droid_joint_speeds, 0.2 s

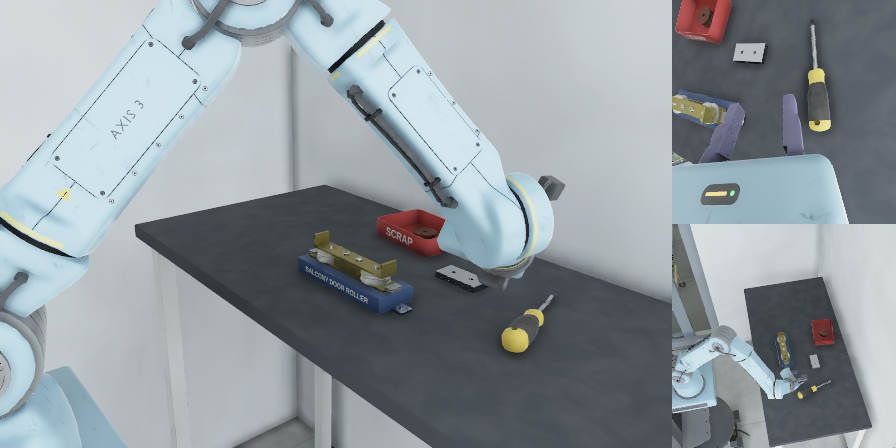R joints 16 35 -18 105 73 62 49, 629 -170 105, 70 40 -59, 36 -91 -19, 48. Torso joints 433. Base. Camera 9 -577 412, 60 73 -33, 77 -63 1

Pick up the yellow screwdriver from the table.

[0.28, 0.27, 0.12, 0.14, 1.16, 0.01, -1.47, 0.34, 0.000, 0.000, 0.000, 0.00]
